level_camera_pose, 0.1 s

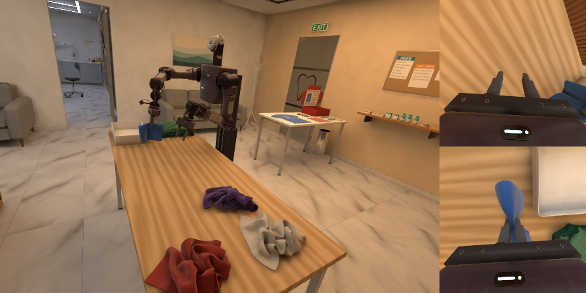R -441 449 1444, -15 98 -9, -50 0 87, 9. L -205 461 1275, -30 94 -17, -94 -27 20, 40. Base. Camera 1423, 4 36 93, 99 -11 0
R390612611485598491450500587009 L449615569470594483406473520040 B500500500

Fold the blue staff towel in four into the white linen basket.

R386609611486599490450502587005
